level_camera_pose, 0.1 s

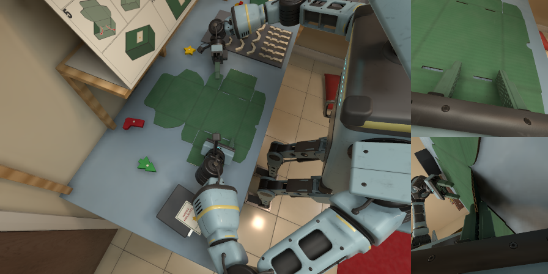R 88 698 620, 2 45 -89, 18 88 45, 2. L 109 709 322, 33 50 80, 92 0 -38, 56. Base. Camera 726, 4 91 41, 100 -5 0
R522674405502545411518588545002 L527677331533550580592500462056 B500500500

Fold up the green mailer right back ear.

R523674405494547412500588547000 L528681330533552579592500461056
